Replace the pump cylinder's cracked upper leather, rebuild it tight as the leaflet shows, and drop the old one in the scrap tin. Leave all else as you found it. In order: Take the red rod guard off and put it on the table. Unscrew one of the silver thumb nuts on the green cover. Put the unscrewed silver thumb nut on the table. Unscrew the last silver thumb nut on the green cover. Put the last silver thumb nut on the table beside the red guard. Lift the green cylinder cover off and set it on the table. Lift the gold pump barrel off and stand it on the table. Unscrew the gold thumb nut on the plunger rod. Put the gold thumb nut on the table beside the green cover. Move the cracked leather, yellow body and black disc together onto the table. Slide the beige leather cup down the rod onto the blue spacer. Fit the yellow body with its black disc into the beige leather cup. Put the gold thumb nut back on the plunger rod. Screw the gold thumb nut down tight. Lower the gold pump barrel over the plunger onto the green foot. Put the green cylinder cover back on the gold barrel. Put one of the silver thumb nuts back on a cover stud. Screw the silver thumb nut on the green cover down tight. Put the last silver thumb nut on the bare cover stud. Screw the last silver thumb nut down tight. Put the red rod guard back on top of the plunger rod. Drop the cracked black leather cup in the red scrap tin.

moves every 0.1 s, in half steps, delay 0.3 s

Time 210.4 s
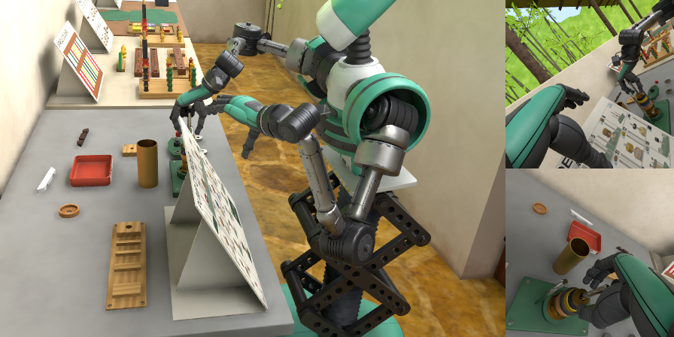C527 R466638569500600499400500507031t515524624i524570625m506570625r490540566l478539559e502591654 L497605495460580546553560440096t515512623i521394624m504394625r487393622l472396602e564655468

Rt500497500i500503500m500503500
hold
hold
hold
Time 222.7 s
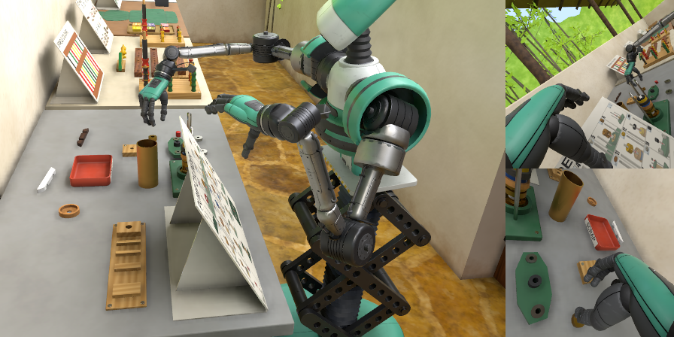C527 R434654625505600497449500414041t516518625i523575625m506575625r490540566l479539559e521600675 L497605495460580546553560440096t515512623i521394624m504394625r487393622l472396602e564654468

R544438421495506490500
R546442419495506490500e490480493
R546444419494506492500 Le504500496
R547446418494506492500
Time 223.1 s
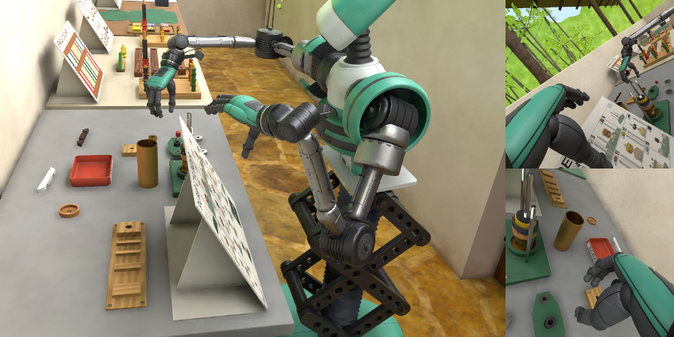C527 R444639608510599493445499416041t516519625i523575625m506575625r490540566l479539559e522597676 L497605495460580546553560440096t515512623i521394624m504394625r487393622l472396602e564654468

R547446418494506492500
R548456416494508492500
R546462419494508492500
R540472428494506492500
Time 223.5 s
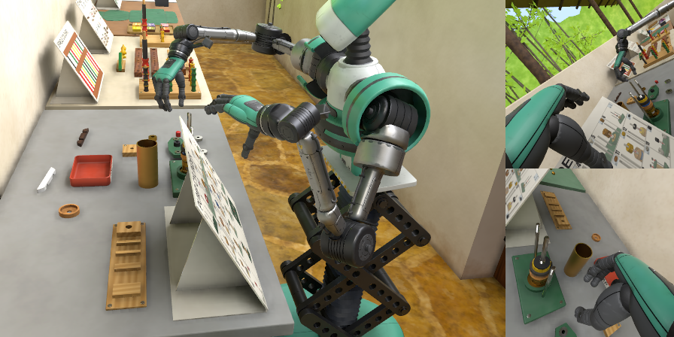C527 R454627590515598489441500419041t516519625i523575625m506575625r490540566l479539559e519593673 L497605495460580545553560440096t515512623i521394624m504394625r487393622l472396602e565654467

R531486444494504495500
R521502463496504496500
R513510480
R505508491
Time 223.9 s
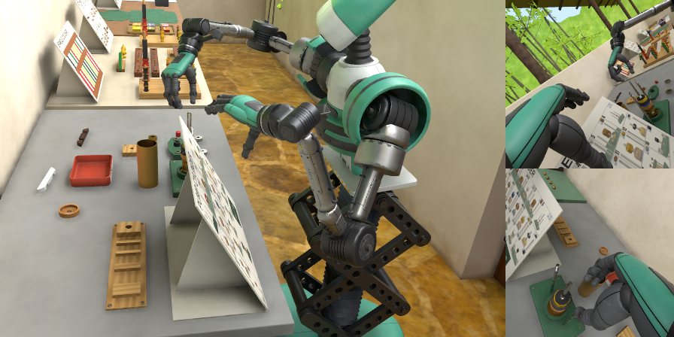C527 R463620574520597484437500422041t516519625i523575625m506575625r490540566l479539559e515590669 L497605495460580546553560440096t515512623i521394624m504394625r487393622l472396602e565654467

hold
hold
hold
R499522501t499495500i500505500m500505500
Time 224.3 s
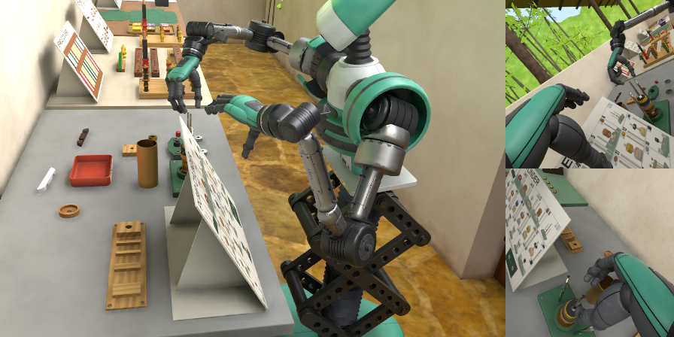C527 R466621569521596482436500423041t516519625i523575625m506575625r490540566l479539559e514591668 L497605495460580546553560440096t515512623i521394624m504394625r487393622l472396602e565654467

R496548502t499490500i500511500m500511500
R497562500500502500500t500488500i500512500m500512500
R500566500e503512503
R500568500i500503500
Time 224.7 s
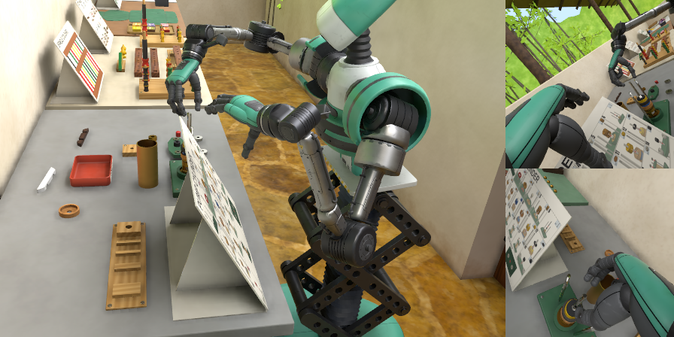C527 R465626569521596482436500423050t515514625i523580626m506580625r490540566l479539559e514593669 L497605495460580546553560440096t515512623i521394624m504394625r487393622l472396602e565654467

R500566500
R500558500
R500548500
R500540500
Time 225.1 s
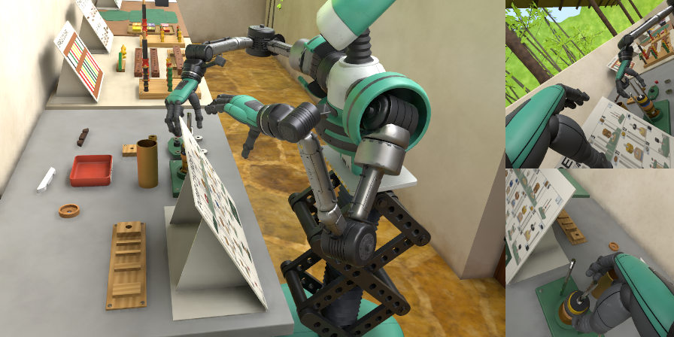C527 R465641569521596482436500424066t515506625i524587626m506587625r490540566l479539559e515596670 L497605495460580546553560440096t515512623i521394624m504394625r487393622l472396602e565654467

R501530501
R500516500
hold
hold
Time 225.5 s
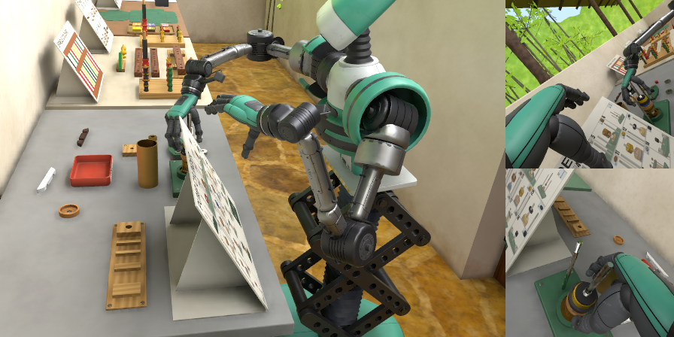C527 R465650569521596482436500423066t515506625i524587626m506587625r490540566l479539559e515599669 L497605495460580546553560440096t515512623i521394624m504394625r487393622l472396602e565654467

hold
Rt500505500i500495500m500494500
Rt500510500i500489500m500489500
Rt500511500i500489500m500489500
Rt500504500i500498500m500498500
Rt501519497i499492499m500492498r500500498l500500498
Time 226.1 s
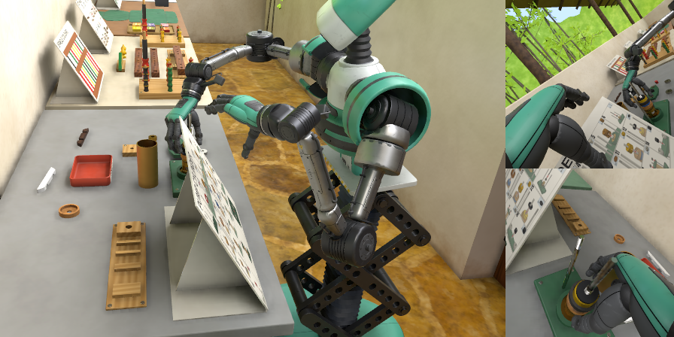C527 R465651569521596482436500423061t515508625i523585626m506584625r490540566l479539559e515599669 L497605495460580546553560440096t515512623i521394624m504394625r487393622l472396602e565654467

Rt503536490i499483497m499484495r500500497
Rt504545483i498477494m499478492l501500497
Rt503538487i498479495m499481494r500500497
Rt503534489i498480496m500482495r500500497l501501498
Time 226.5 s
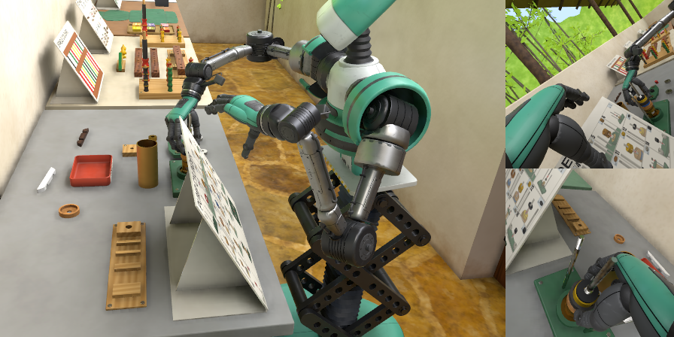C527 R465651569521596482436500423045t515517624i523578626m506577625r490540565l479539558e515599669 L497605495460580546553560440096t515512623i521394624m504394625r487393622l472396602e565654467

R500498500t502526493i498485497m501486497l500500498
R500492500t501518496i498489498m501490498r500500497l500500498
R500484500t500513498i498492499m501493499l500500498
R500472500t500510498i499494499m500494499r500501497l500501498
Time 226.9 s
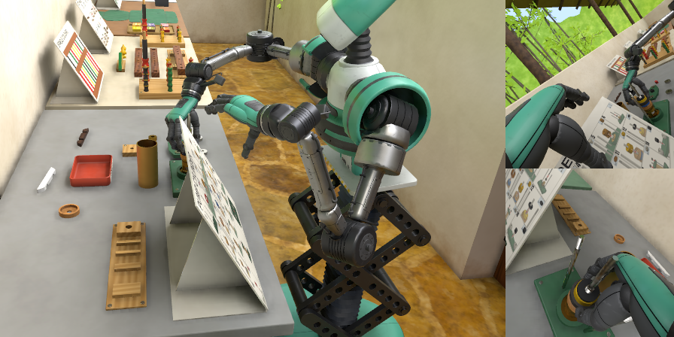C527 R465651569521596482436500423042t515518624i524576625m505575625r490540561l479540555e515599669 L497605495460580546553560440096t515512623i521394624m504394625r487393622l472396602e565654467

R503462500t500508499i499495499m500496499l500501498
R503454500t501506499i499496499m500497499
R501452501r500502500l500501500e500480500
R500446500t501511499i499494500m500495499
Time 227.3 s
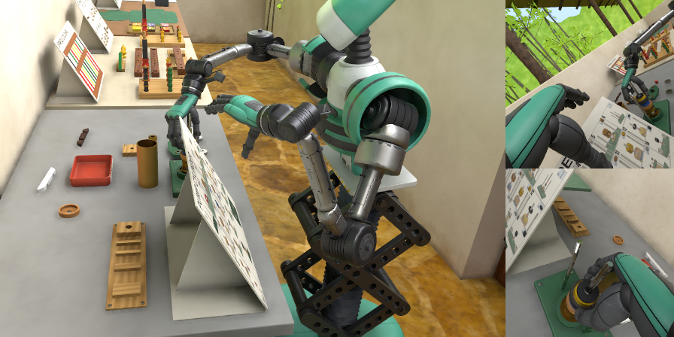C527 R465646569521596482436500424044t515517624i524577625m506575625r490540558l478540553e515598670 L497605495460580546553560440096t515512623i521394624m504394625r487393622l472396602e565654467

R500438500t501517497i499492499m500492498
R500434500t502524495i499488498m500489497r499501499l500500499
R500436500t502522496i499489498m500490498
R500444500t501519497i499490499m500491498r500501498
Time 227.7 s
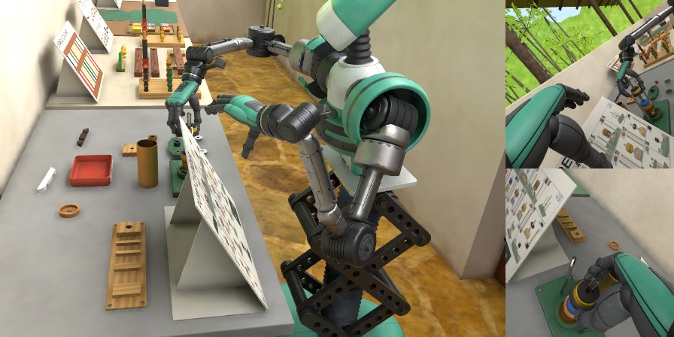C527 R465635570521596482435500424045t515516624i523577625m506575625r490542558l478541552e515594670 L497605495460580546553560440096t515512623i521394624m504394625r487393622l472396602e565654467

R501456499t501517497i499491499m500492498
R500472500t501514498i499493499m500494498
R500488500t501510499i499494499m500495499
Rt501508499i499495499m500496499
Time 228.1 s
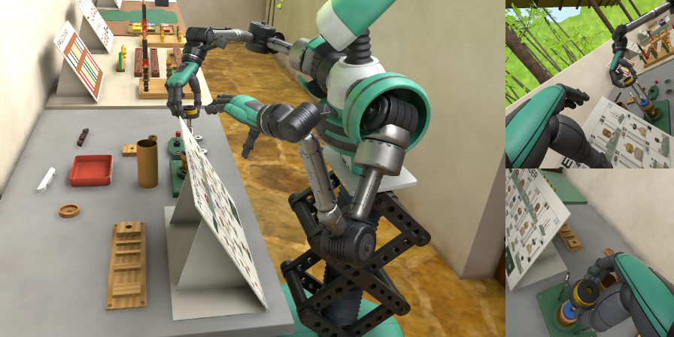C527 R465623570521596482435500424044t515517624i524576626m506575625r490543556l478541551e514591669 L497605495460580546553560440096t515512623i521394624m504394625r487393622l472396602e565654467

Rt501507499i499496499m500497499r500499501
Rt501508499l501500501
R492494506t501512498i499494499m500495499
R475482512t501517497i499492499m500493498
